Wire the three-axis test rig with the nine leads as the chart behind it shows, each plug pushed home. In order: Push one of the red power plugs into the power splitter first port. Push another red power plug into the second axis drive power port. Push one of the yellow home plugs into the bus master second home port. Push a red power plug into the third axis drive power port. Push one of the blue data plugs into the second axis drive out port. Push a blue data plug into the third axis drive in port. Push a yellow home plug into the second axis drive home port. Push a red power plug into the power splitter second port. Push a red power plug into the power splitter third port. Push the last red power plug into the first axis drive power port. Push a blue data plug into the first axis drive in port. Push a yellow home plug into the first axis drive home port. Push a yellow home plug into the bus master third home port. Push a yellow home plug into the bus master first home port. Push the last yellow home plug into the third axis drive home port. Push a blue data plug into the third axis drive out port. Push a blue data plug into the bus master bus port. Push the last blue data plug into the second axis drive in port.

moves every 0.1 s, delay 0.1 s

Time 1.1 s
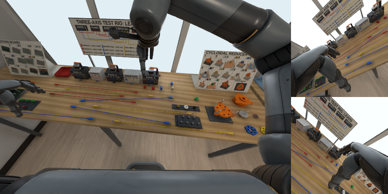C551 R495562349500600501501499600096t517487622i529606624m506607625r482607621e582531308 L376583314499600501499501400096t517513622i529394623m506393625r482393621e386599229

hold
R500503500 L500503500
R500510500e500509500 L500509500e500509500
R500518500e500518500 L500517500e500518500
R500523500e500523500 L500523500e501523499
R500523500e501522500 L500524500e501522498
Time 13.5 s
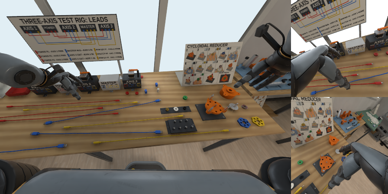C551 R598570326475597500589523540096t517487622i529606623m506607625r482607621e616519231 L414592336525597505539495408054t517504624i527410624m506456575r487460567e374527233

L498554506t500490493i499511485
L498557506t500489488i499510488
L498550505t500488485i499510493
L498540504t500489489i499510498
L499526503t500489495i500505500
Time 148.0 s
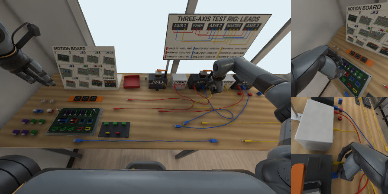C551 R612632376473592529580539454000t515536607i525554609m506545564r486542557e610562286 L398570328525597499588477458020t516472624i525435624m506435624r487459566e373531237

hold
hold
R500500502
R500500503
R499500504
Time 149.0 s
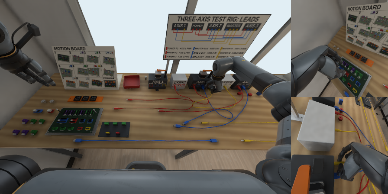C551 R612632377473592529580538454000t514536607i525554609m506545564r486542557e609562288 L398570329525597499588477458020t516472624i525435624m506435624r487459566e373531237

R498500506t507517490i499482487
R498500508t507518490i499481487
R498500508
R497499510
R497500512
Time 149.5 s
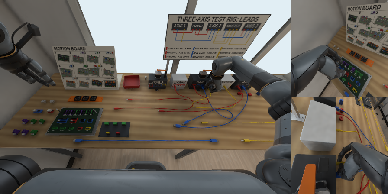C551 R612632379473592529580538453000t513538606i525554609m506545564r486542557e607563290 L398570329525597499588477458020t516472624i525435624m506435624r487459566e373531238

R496500514
R495499515501499500500
R495499515 L499501503
R495500514 L499501503
hold
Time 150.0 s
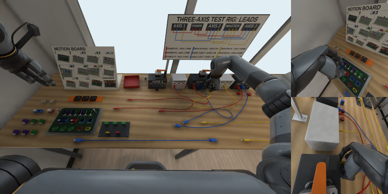C551 R611632382473592529580538453000t510540605i525554609m506545564r486542557e605563293 L398569329525597500588477458020t516472624i525435624m506435624r487459566e373531238

hold
hold
R496499508
R496499505
R496499504
R496499504
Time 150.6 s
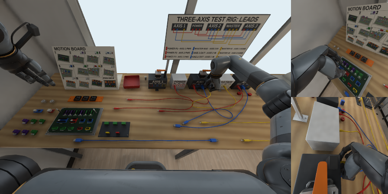C551 R611632381474592530580538453000t510540605i525554609m506545564r486542557e606563291 L397569328525597499588477458020t516472624i525435624m506435624r487459566e372531237

R497499505 L500501502
R497499508
R496499509
R496499511
R497500510
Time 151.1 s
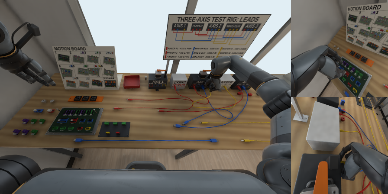C551 R611632382473592530580538453000t511540606i525554609m506545564r486542557e605563293 L398569329525597499588477458020t516472624i525435624m506435624r487459566e373531238

R497500509
R496500509
R495500509
R495501509
R496502508
